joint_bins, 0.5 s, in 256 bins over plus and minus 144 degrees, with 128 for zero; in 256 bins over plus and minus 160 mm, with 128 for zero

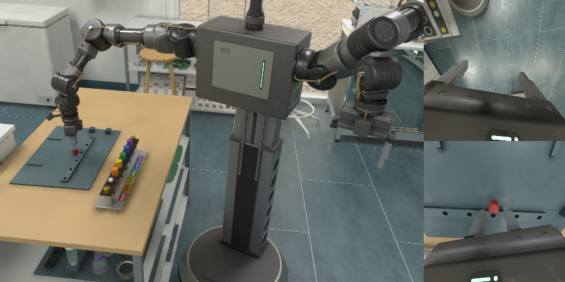R joints 65 86 -110 83 -45 3 -41, 282 -685 57, 0 0 -100, -77 -64 0, 37. L joints -21 137 25 110 -68 39 137, 436 437 480, 0 0 -100, 0 100 0, 110. Torso joints 853. Base. Camera 1307 474 990, -77 -37 -52, -46 89 4

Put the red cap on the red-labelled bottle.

125 126 127 126 132 129 129 86 128 128 128 128 128 128 128 255 128 128 128 128
